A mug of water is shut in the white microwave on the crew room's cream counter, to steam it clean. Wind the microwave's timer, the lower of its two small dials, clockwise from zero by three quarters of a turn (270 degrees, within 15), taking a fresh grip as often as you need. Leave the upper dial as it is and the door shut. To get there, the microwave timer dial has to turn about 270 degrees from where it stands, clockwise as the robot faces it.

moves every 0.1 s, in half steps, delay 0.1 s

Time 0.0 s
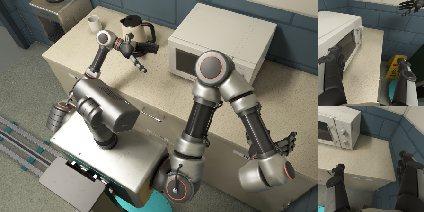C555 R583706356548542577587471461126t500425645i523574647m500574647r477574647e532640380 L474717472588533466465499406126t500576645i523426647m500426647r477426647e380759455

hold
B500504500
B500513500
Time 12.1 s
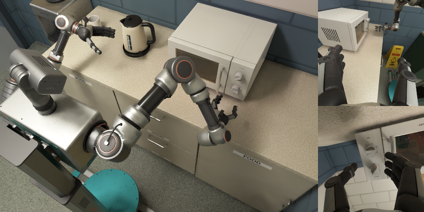C555 R565759430551516585416487553066t500458645i523541646m500541647r477541646e506680417 L416717507588533466464499407126t500576645i523426647m500426647r477426647e322759491

hold
hold
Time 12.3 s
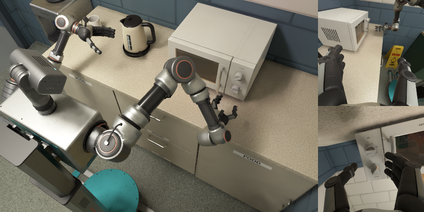C555 R565759430551516585416487553066t500458645i523541646m500541647r477541646e506680417 L416717507588533466464499407126t500576645i523426647m500426647r477426647e322759491

done
